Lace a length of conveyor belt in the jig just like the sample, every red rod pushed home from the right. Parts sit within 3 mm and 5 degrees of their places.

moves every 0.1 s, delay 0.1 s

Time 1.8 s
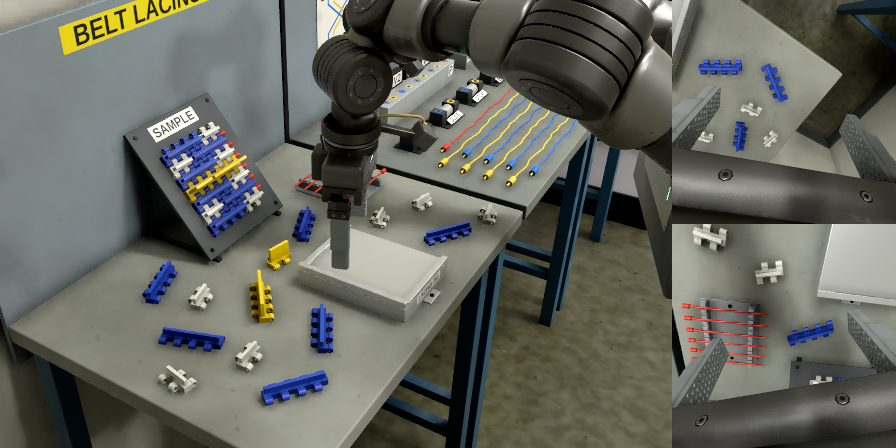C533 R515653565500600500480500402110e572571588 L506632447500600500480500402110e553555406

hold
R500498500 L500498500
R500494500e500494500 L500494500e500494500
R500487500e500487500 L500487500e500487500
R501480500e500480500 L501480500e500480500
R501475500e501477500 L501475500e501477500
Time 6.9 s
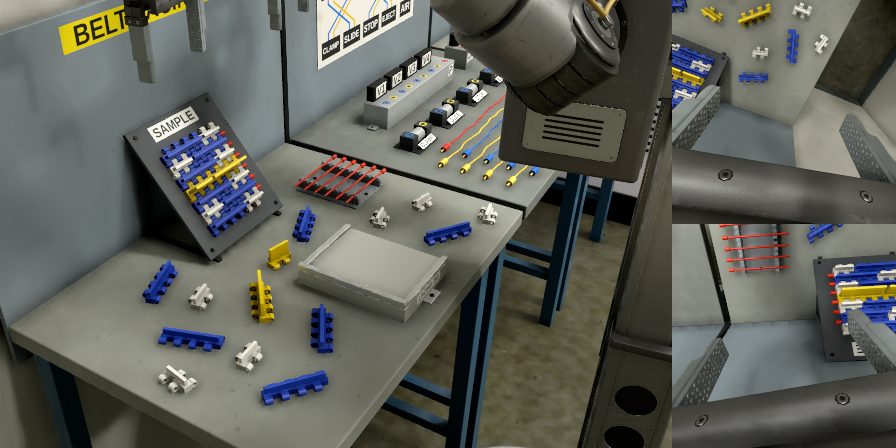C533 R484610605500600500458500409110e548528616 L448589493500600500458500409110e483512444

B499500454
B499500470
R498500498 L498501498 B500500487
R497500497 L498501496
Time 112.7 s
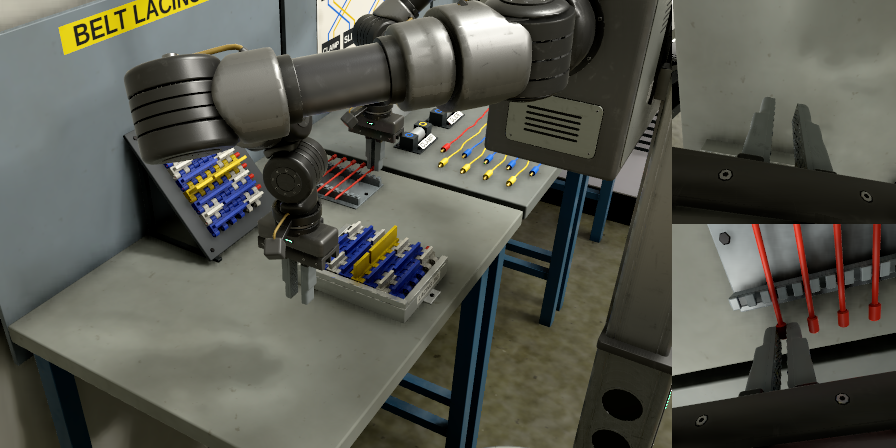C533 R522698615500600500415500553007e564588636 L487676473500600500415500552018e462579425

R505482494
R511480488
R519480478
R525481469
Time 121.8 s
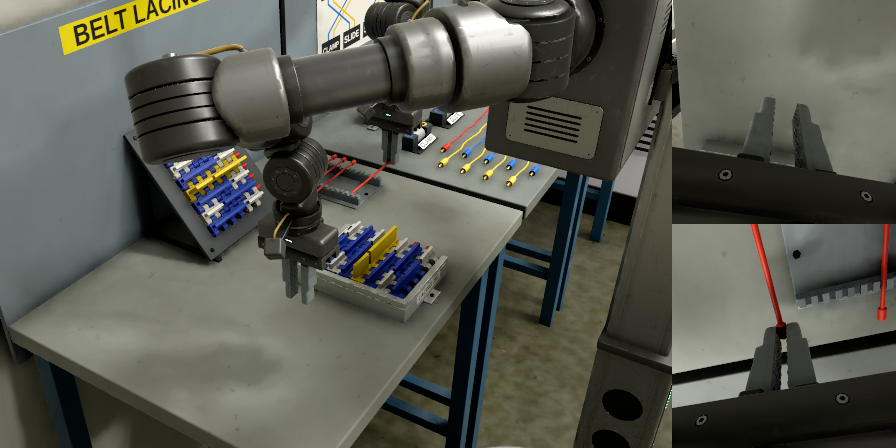C533 R534688597500600500415499553007e564583637 L487676473500600500415500552018e462579425

R542506448
R538509454e484519482
R531512461e484520481
R524512471e487518483
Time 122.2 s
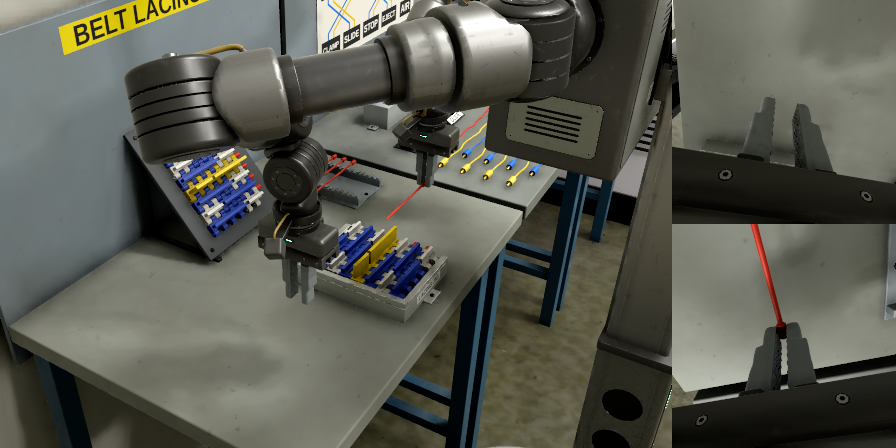C533 R549691579500600500415500553007e559590631 L487676473500600500415500552018e462579425

R517511480
R510510489
R504508495
hold
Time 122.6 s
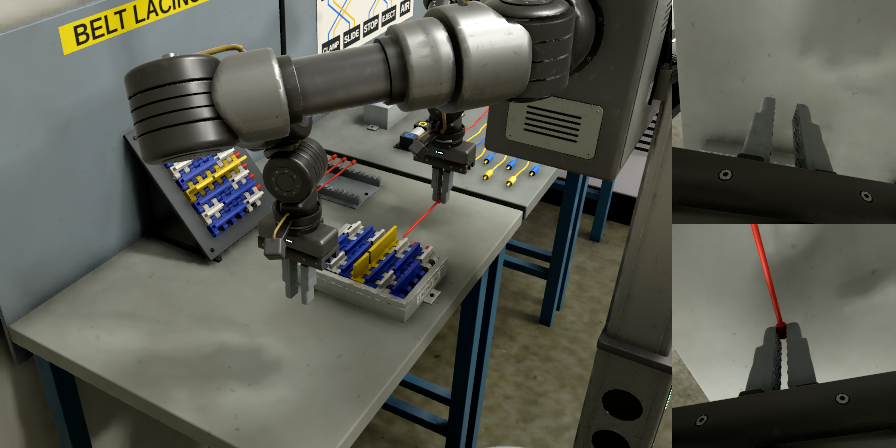C533 R553695574500600500415500553007e557596627 L487676473500600500415500552018e462579425

hold
hold
R499500499
R498500497500499500500
R495500493
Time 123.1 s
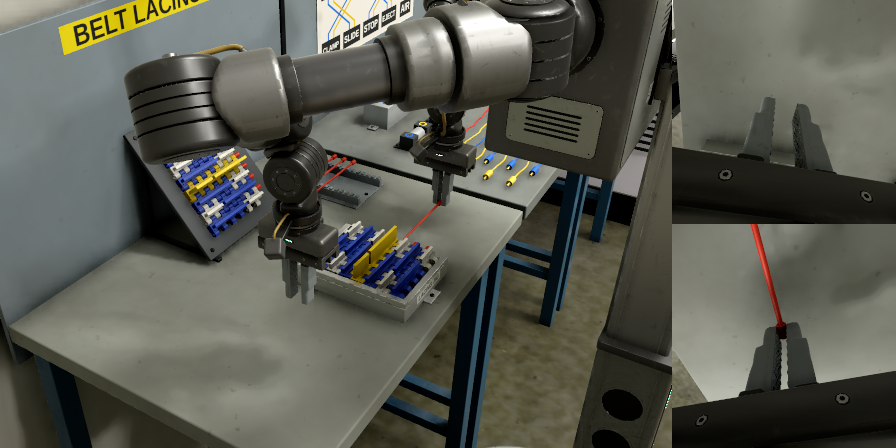C533 R553695573500600500415500552007e556596627 L487676473500600500415500552018e462579425

R492500488
R489500482
R486499478
R482499472
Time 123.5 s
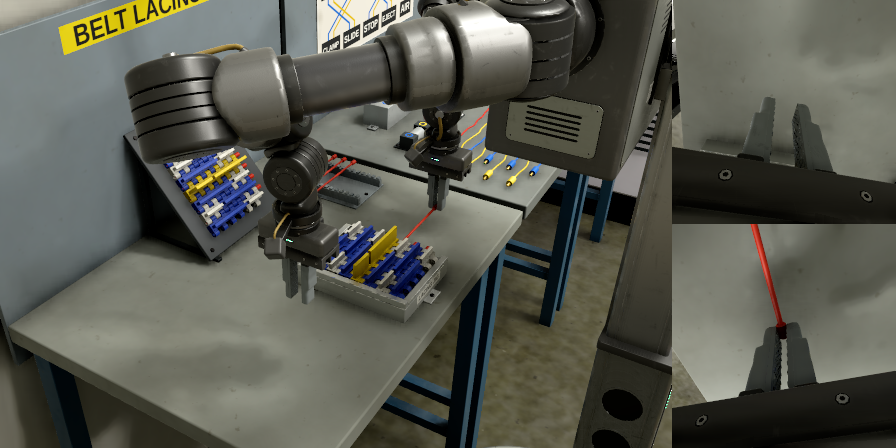C533 R548695566500600500415500552007e551597621 L487676473500600500415500552018e462579425

R479500467
R478500464
R477500463
R478500465
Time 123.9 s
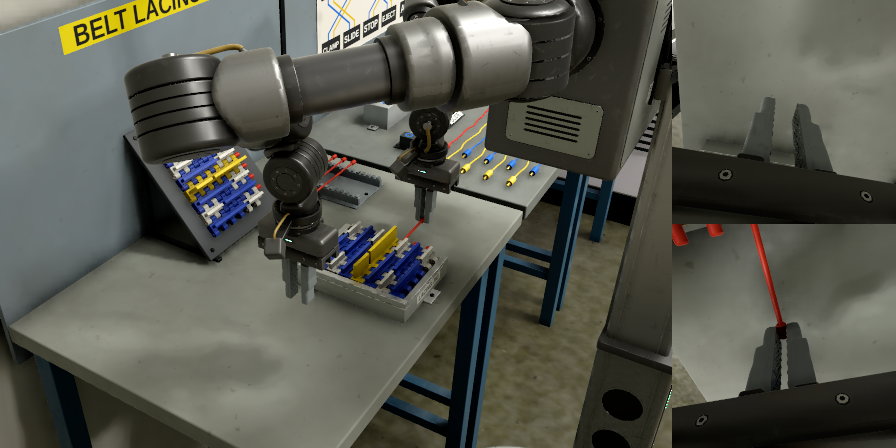C533 R541695554500600500415500552007e543598608 L487676473500600500415500552018e462579425

R480500468
R483499472
R486500478
R490500484
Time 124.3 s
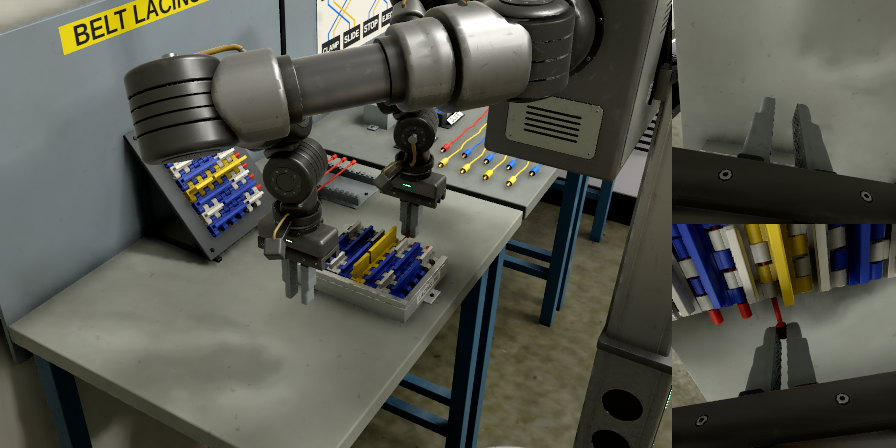C533 R534695543500600500415500552007e538599597 L487676473500600500415500552018e462579425

R493500489
R496499493
R498500497
R499500499
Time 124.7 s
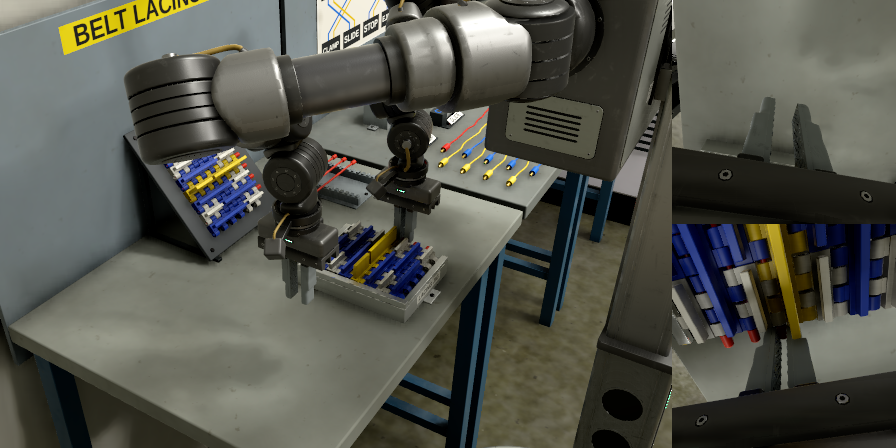C533 R532695540500600500415500552007e536599594 L487676473500600500415500552018e462579425

hold
hold
R500500500500500500510
R500500500500500500508
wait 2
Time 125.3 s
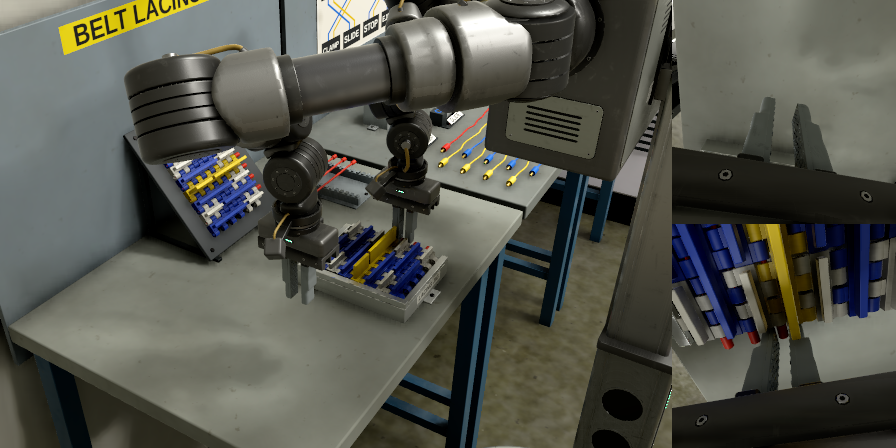C533 R532695540500600500415500552015e536599594 L487676473500600500415500552018e462579425

hold
R502497503
R505494507
R505491515e502488514
R504490524
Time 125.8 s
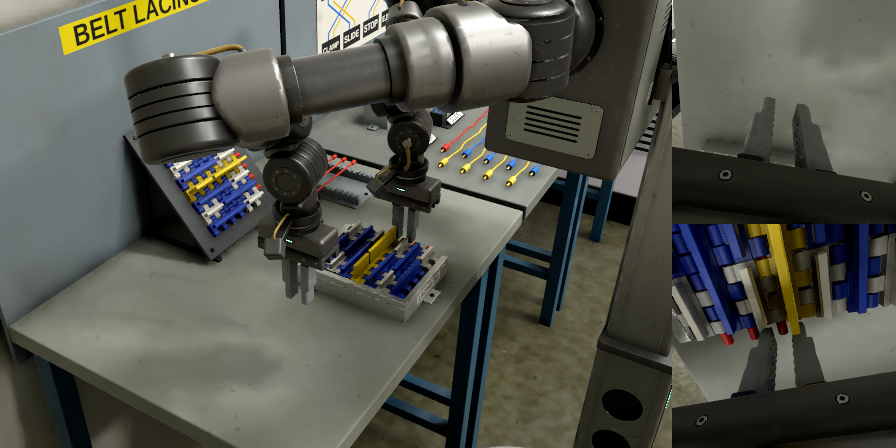C533 R533694541500600500415500552015e537597596 L487676473500600500415500552018e462579425

R501490535
R498490546
R492492556
R485495562
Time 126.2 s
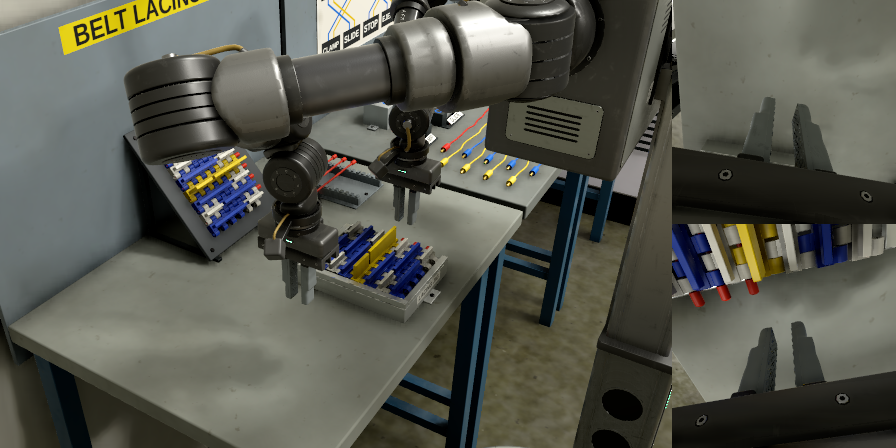C533 R533690555500600500414500552015e542591610 L487676473500600500415500552018e462579425

R481499567500501500500
R478501568
R478502569
R477502569
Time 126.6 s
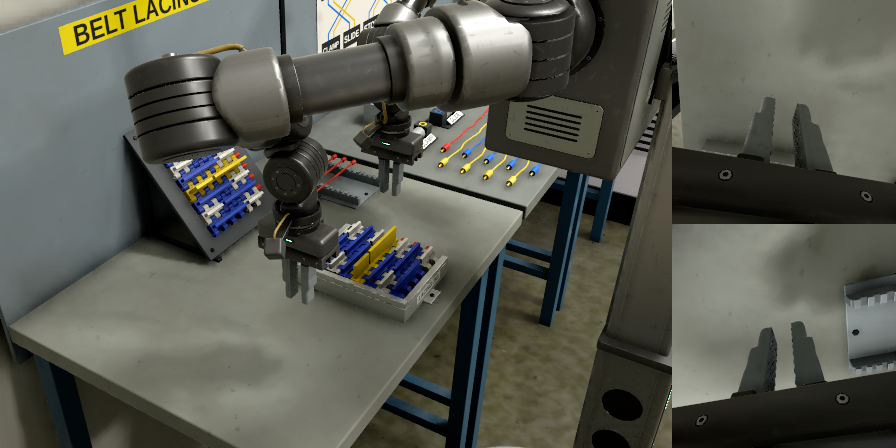C533 R525690581500600500415500553015e553587626 L487676473500600500415500552018e462579425

R477502569
R478503567
R480503560
R483502551
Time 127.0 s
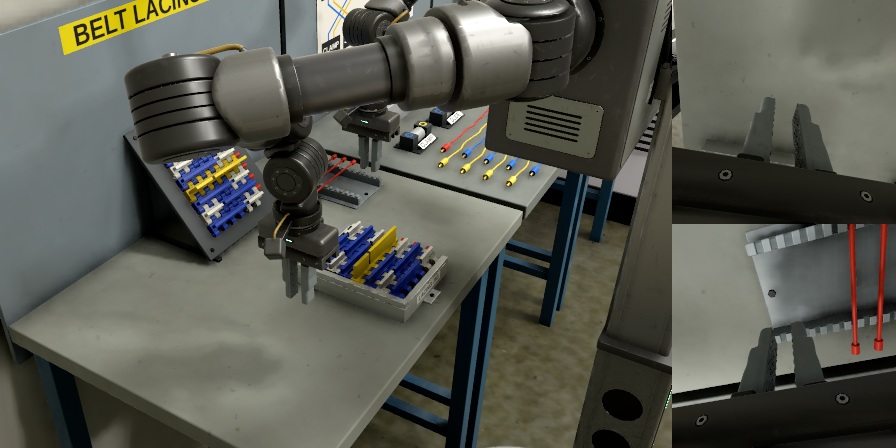C533 R516691607500600500415500553015e559585632 L487676473500600500415500552018e462579425

R486502539
R490502528
R494501516
hold
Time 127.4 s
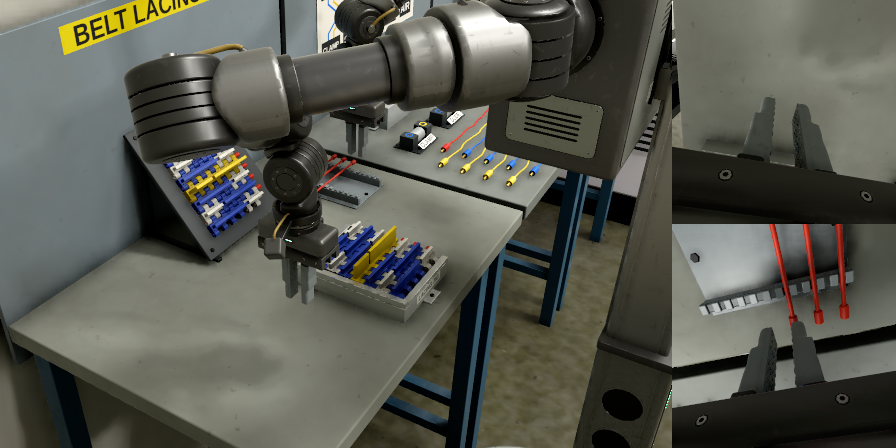C533 R511692622500600500415500553015e559585632 L487676473500600500415500552018e462579425

R500500501
hold
hold
R500512500
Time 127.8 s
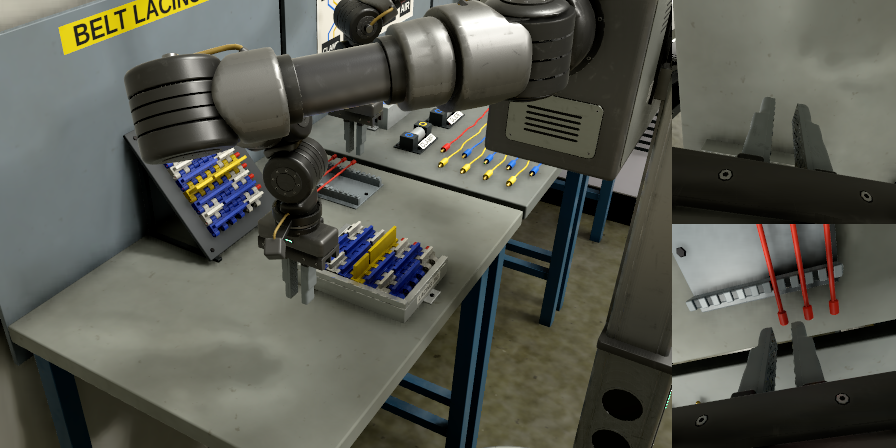C533 R511692622500600500415500553015e559585632 L487676473500600500415500552018e462579425

R500523500
R500522499
hold
hold
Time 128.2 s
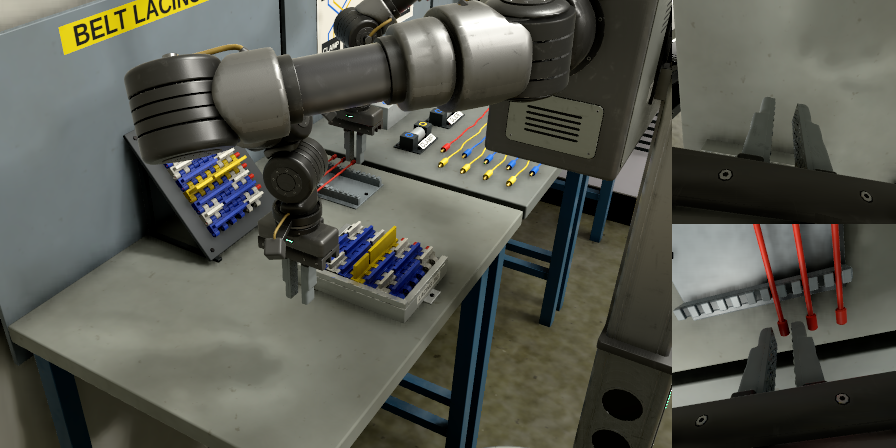C533 R511698622500600500415500553015e558590630 L487676473500600500415500552018e462579425

hold
hold
hold
R500500501500500500485
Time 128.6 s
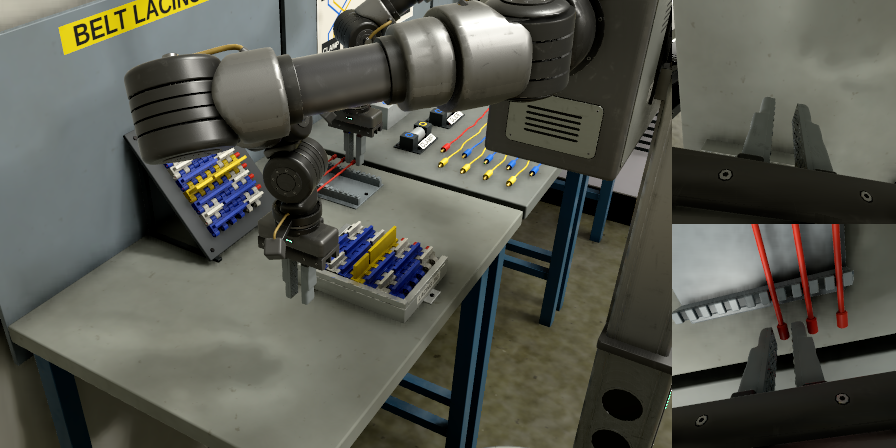C533 R511698622500600500415500553015e558590630 L487676473500600500415500552018e462579425

hold
hold
hold
R501496499
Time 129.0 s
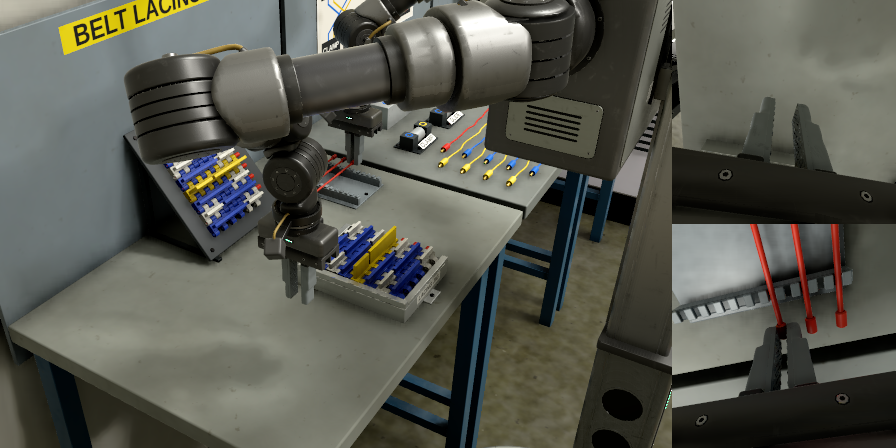C533 R511698622500600500415500553007e558590630 L487676473500600500415500552018e462579425

R502488498
R505482494
R510480487
R518480477e508483510
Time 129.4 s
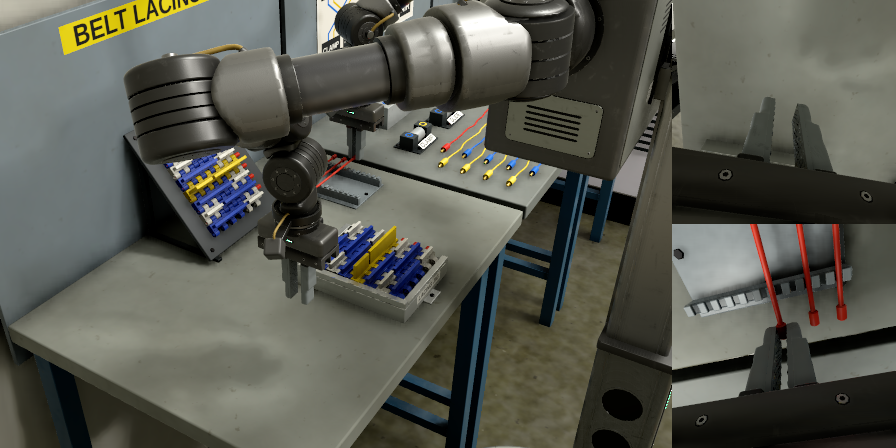C533 R513693620500600500415500553007e560586633 L487676473500600500415500552018e462579425

R526481469e510484511
R533486460e509489509
R539495452
R542502447
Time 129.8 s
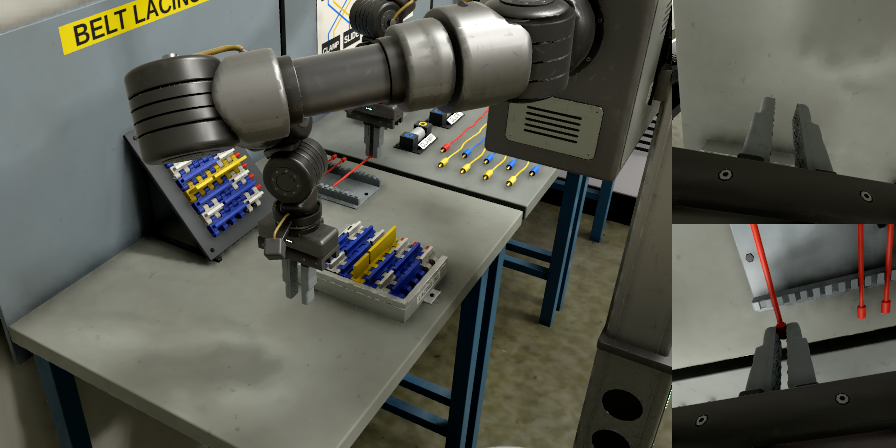C533 R524687605499600501415499553007e563581636 L487676473500600500415500552018e462579425

R544505446
R542507449
R537509454
R531512462
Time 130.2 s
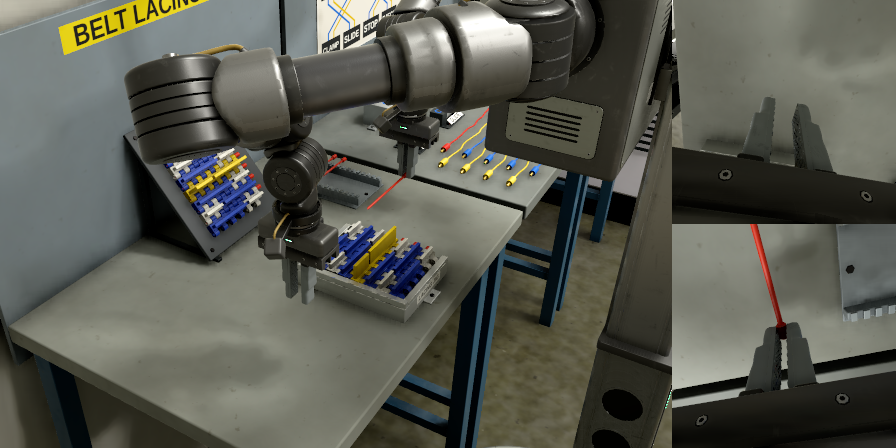C533 R542690584500600500415500553007e561588633 L487676473500600500415500552018e462579425

R524512471
R517512481
R509510489e495509492
R504508495
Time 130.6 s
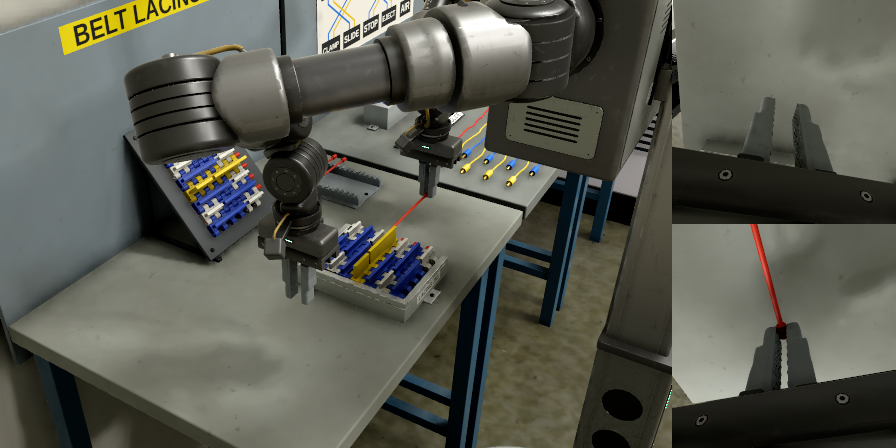C533 R548694577500600500415500553007e558594629 L487676473500600500415500552018e462579425

hold
hold
R500500500
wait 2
R499500499
R498500497
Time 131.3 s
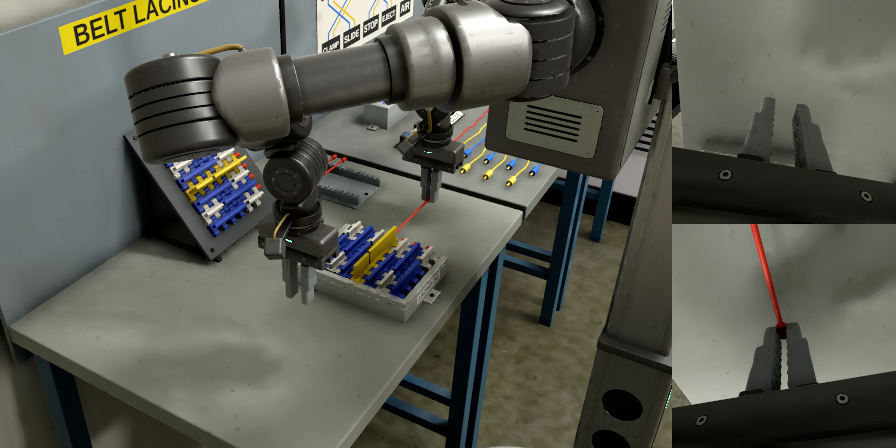C533 R548695577500600500415500553007e558594629 L487676473500600500415500552018e462579425

R495500492
R492500488
R489499482
R487499478
